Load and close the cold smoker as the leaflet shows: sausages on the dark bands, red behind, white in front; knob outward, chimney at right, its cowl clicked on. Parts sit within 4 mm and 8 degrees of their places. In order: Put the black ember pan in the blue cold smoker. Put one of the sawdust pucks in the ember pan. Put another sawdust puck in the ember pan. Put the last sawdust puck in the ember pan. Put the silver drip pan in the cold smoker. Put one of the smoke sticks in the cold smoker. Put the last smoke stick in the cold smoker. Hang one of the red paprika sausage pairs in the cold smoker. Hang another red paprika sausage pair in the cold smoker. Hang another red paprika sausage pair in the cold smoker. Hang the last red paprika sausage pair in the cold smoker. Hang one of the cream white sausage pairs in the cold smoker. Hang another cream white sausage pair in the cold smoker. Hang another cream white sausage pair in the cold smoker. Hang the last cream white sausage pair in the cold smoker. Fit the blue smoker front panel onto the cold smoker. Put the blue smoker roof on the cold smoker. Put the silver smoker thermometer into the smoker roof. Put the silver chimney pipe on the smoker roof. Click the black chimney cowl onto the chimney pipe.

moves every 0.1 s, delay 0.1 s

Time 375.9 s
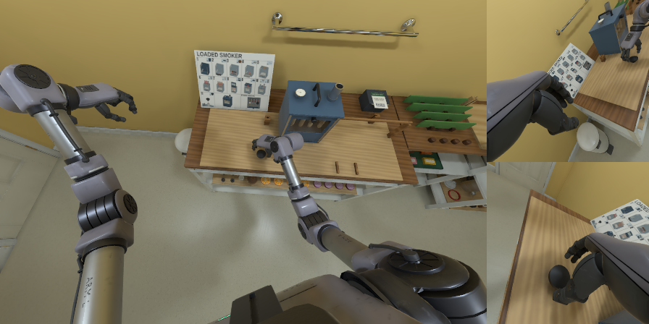C568 R523696339498600501418498557064t515507625i524586626m505586625r489540566l473538560e560649248 L399615339505600508438510422028t515475625i522431626m505432625r489459566l473462559e418603257

R500512500t500504500i500496500
Ri500499500
Rt501512499i500494500m500494499r500500498l500500498
Rt500501500i500499500m500499500r500500499l500499500
Rt500505500i500496500m500496500l500500499
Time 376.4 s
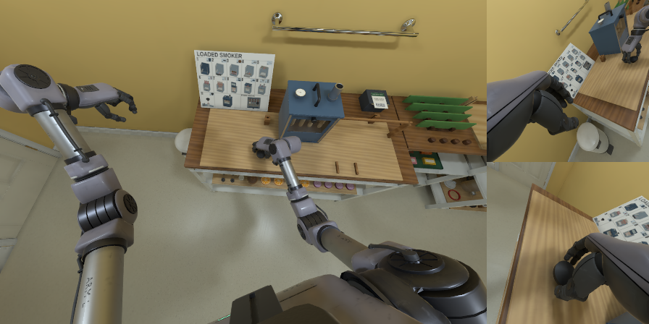C568 R523699339499600502418498557049t516515624i524581626m505580625r489540565l473538559e559650248 L400615339505600508438510422028t515475625i522431626m505432625r489459566l473462559e418603257

Rt499500500r500500501l500500501
Rt500504500i500495500m500495500
Rt500504500i500495500m500495500
Rt500499500i499494500m500499500
Rt500508499i500496499m500497499l500500499
Rt501520496i499492498m500493498r500500497l500500498
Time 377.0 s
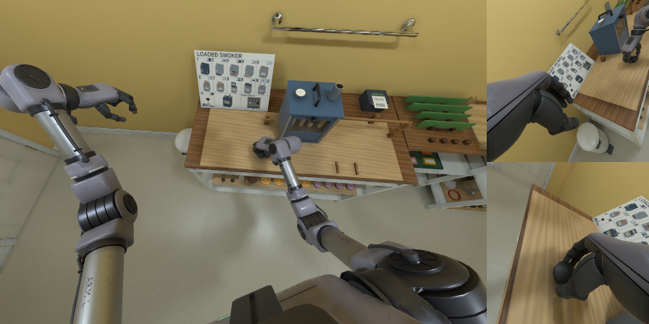C568 R523699339499600502418498557045t515515625i523575626m505576625r489540566l473538559e559650248 L400615339505600508438510422028t515475625i522431626m505432625r489459566l473462559e418603257

Rt503530492i499488497m500488496l500500497
Ri499487497m500487496r500500497
Rt503529493i499485497m500485496r500500497l500500498
R500499500i499484497l500500498
R500493500r500500497l500500498
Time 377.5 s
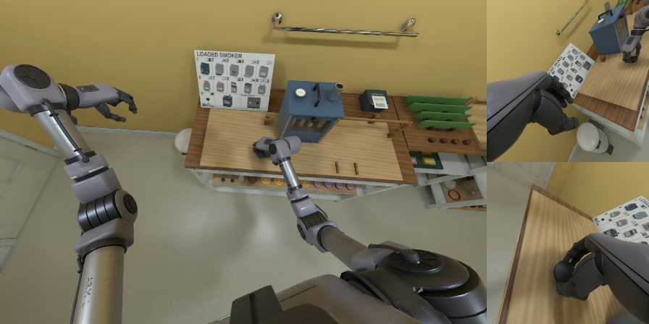C568 R523699339499600502418498557042t515518624i523576625m505575625r489540561l473538556e559650248 L400615339505600508438510422028t515475625i522431626m505432625r489459566l473462559e418603257

R500485500t503529492i499485497r500501497l500500498
R500476501
R502470501m500486496r500501498l500501498
R505464502
R510459504500503501500
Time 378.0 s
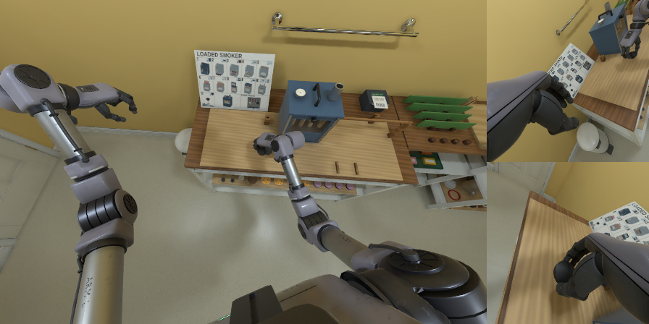C568 R524685339499600502418498557042t515518624i523575625m505575625r488541557l473538553e561649249 L399615339505600508438510422028t515475625i522431626m505432625r489459566l473462559e418603257

R516455507500508500500r500501499l500501499
R521452508499513500500
R524450510499515500500
R526449510500514500500r500501499l500501499
R527447511500514500500
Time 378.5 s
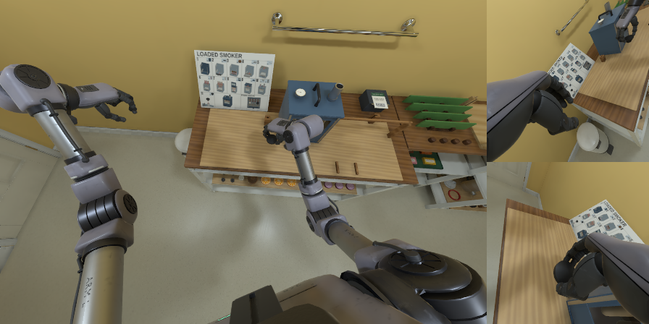C568 R536659344499600502432497574042t515518624i523575625m505575625r488543556l472540551e570646256 L399615339505600508438510422028t515475625i522431626m505432625r489459566l473462559e418603257

R527448510499514500500
R527448510499514500500
R527449511500514500500
R530451514500514500500
R533453517500515500500
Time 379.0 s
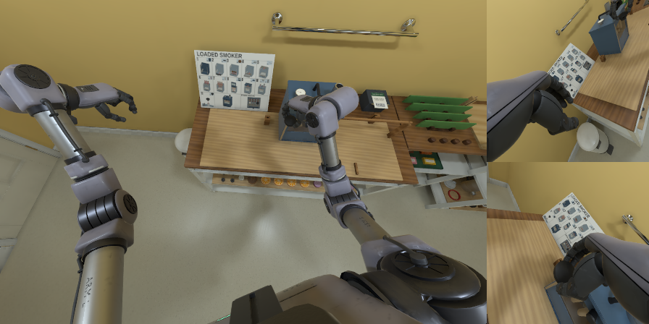C568 R549634349499600502452497588042t515518624i523575625m505575625r488543556l472540551e581639267 L399615339505600508438510422028t515475625i522431626m505432625r489459566l473462559e418603257

R538458521500516500500
R540466524500516500500
R545472528500516499500
R546480531500515499500
R548487534500516500500
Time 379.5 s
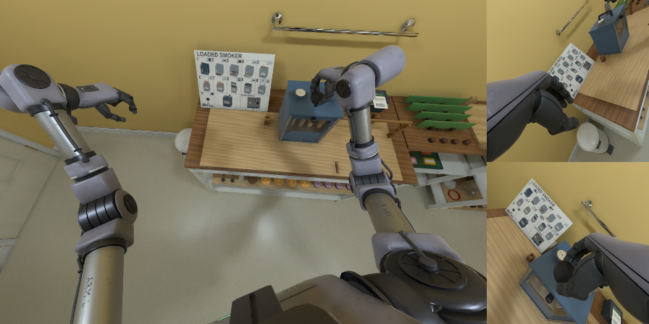C568 R570615361500600502479498598042t515518624i523575625m505575625r488543556l472540551e596624280 L400615339505599509438510422028t515475625i522431626m505432625r489459566l473462559e418603257

R548494535501515500500
R545499534501514499500
R540502531501512499500
R530503524501509499500
R520503516501506499500
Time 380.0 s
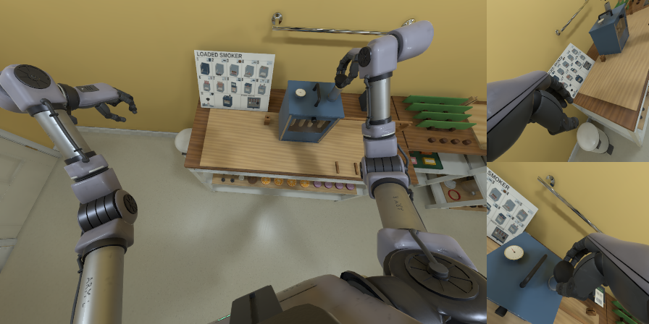C568 R594613378499600502504498600042t515518624i523575625m505575625r488543556l472540551e600613287 L399615339505599509438510422028t515475625i522431626m505432625r489459566l473462559e418603257

R509502508
hold
R500501500500500499500
hold
hold
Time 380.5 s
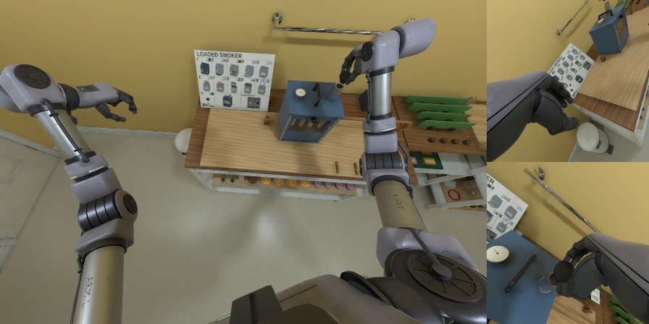C568 R598613381500600502508498600042t515518624i523575625m505575625r488543556l472540551e599611289 L400615339505600508438510422028t515475625i522431626m505432625r489459566l473462559e418603257

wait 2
R499504500
R499509499
R499510498
R499509499501500499500
R499507500
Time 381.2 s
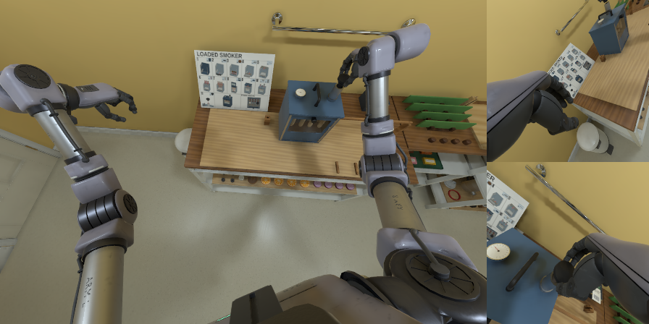C568 R597616381501600502508498600042t515518624i523575625m505575625r488543556l472540551e599613287 L400615339505600508438510422028t515475625i522431626m505432625r489459566l473462559e418603257

R500506500500500500500
R501505500
R500505500
hold
R500501500
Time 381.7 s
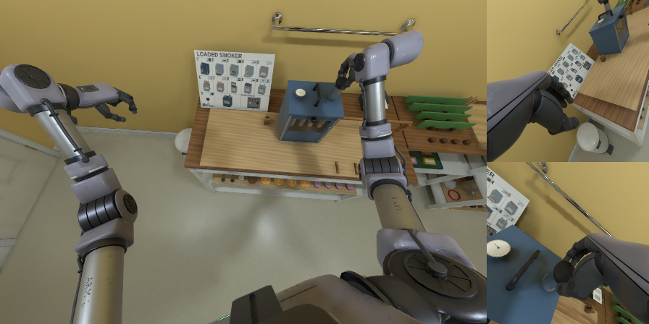C568 R597620381501600503508497600042t515518624i523575625m505575625r488543556l472540551e600615286 L400615339505600508438510422028t515475625i522431626m505432625r489459566l473462559e418603257

hold
hold
hold
R500502500
R500505500
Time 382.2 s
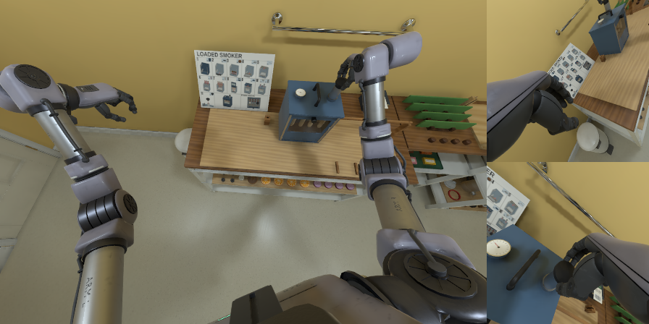C568 R597620381501600503508497600042t515518624i523575625m505575625r488543556l472540551e600615286 L400615339505600508438510422028t515475625i522431626m505432625r489459566l473462559e418603257

R500506500
R500506500
hold
Rt504529492
R499501500
R499498500
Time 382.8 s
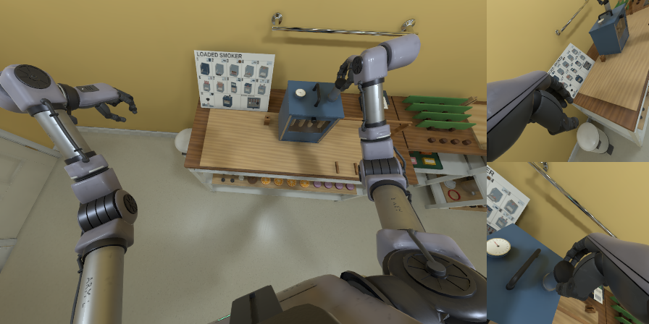C568 R597621381501600503508497600041t515518624i523575625m505575625r488543556l472540551e600615286 L400615339505600508438510422028t515475625i522431626m505432625r489459566l473462559e418603257

R500495500
R500492500
R500493500
hold
hold
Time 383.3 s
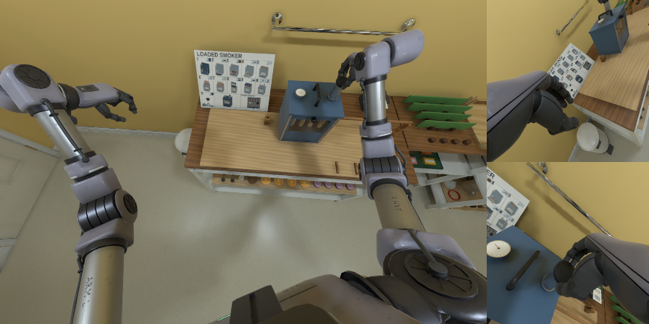C568 R597618381501600503508497600041t515518624i523575625m505575625r488543556l472540551e600614286 L400615339505600508438510422028t515475625i522431626m505432625r489459566l473462559e418603257

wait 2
R500502500
R500505500
R500506500
R500506500
hold
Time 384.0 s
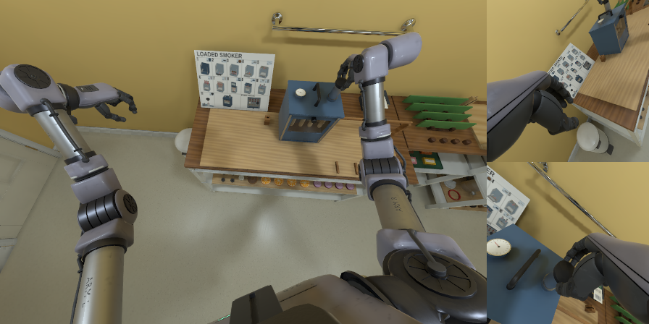C568 R597620381501600503508497600041t515518624i523575625m505575625r488543556l472540551e600615286 L400615339505600508438510422028t515475625i522431626m505432625r489459566l473462559e418603257

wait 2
Rt501515497i499493499m500493498
R500500501t500499500i500499500m500499500
Ri500501500m500501500
R500500500
Rt500501500i500501500m500501500
Rt501500500i500501500m500501500
Rt500496500i500505500m500505500
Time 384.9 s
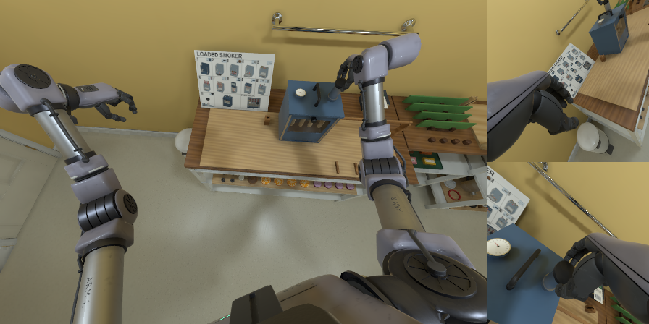C568 R598621381501600503508497600046t515516624i523578625m505577625r488543556l472540551e600615286 L400615339505600508438510422028t515475625i522431626m505432625r489459566l473462559e418603257

Rt500491500i501509500m500510500r500498505l500499504
Rt500490500i501510500m500510500r500499505
Rt500494500i501505500m500506500r500499505l500499505
Rr500499505l500499504
R500498500r500499505l500499504
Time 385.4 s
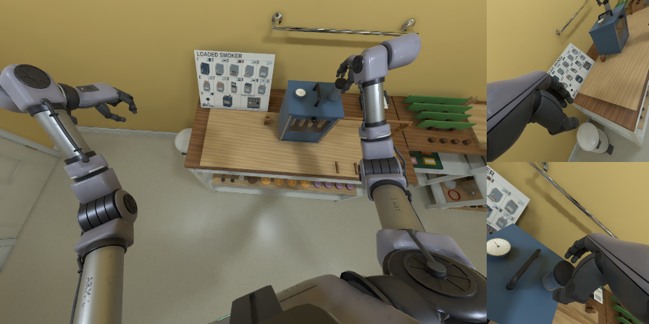C568 R598621381501600503508497600067t515506624i524588625m505588625r489541562l473539557e600615286 L400615339505600508438510422028t515475625i522431626m505432625r489459566l473462559e418603257

R500488500r500499504
R500477499
R499470497
R496471493
R490478483
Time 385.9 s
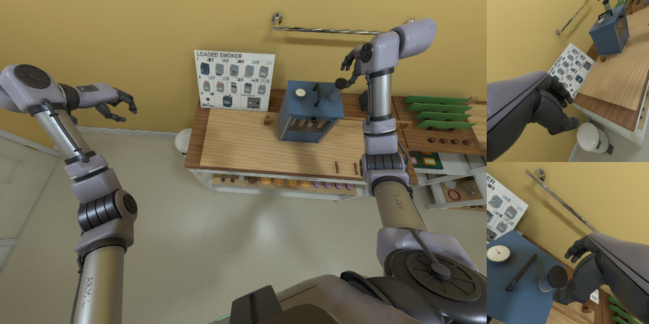C568 R597609380501600503508497600067t515506624i524588625m505588625r489540566l473538559e599611289 L400615339505600508438510422028t515475625i522431626m505432625r489459566l473462559e418603257

R484486472
R478494461
R475499454
R474501454
R477501458
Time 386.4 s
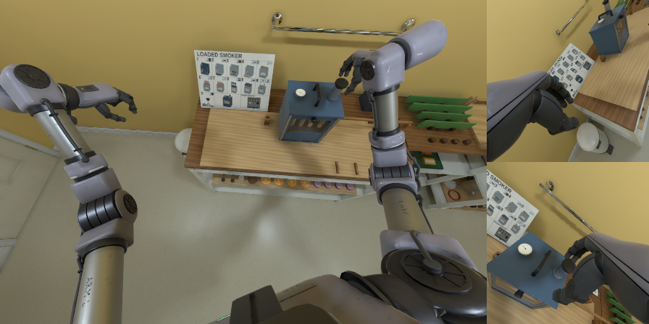C568 R585605360502600504508496600067t515506624i524588625m505588625r489540566l473538559e608615280 L400615339505600508438510422028t515475625i522431626m505432625r489459566l473462559e418603257

R483501469
R488501479
R493500489
hold
hold
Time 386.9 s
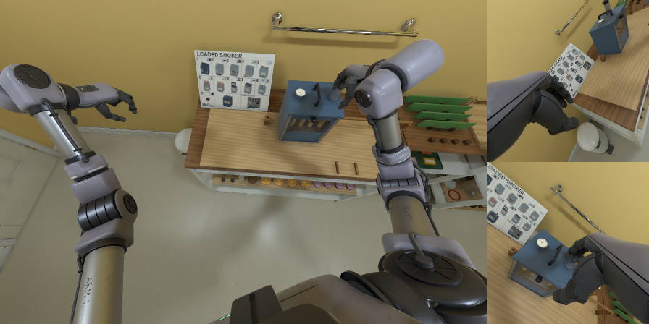C568 R580606350501600503508497600067t515506624i524588625m505588625r489540566l473538559e612615276 L399615339505600508438510422028t515475625i522431626m505432625r489459566l473462559e418603257

hold
hold
hold
hold
hold
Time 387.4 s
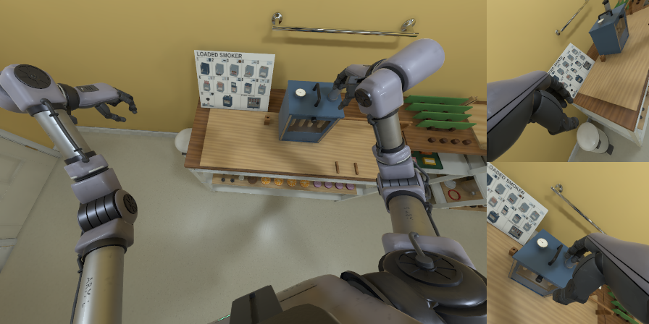C568 R580606350501600503508497600067t515506624i524588625m505588625r489540566l473538559e612615276 L400615339505600508438510422028t515475625i522431626m505432625r489459566l473462559e418603257

hold
hold
hold
hold
hold
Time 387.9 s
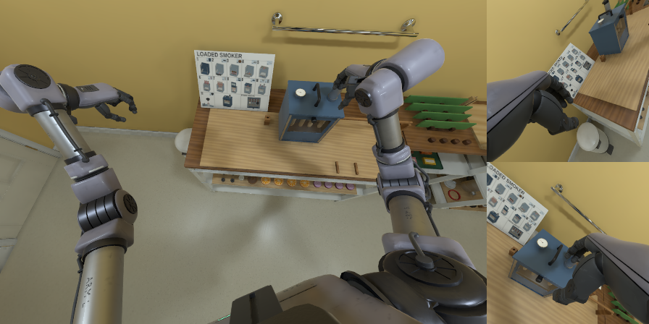C568 R580606350501600503508497600067t515506624i524588625m505588625r489540566l473538559e612615276 L400615339505600508438510422028t515475625i522431626m505432625r489459566l473462559e418603257

done
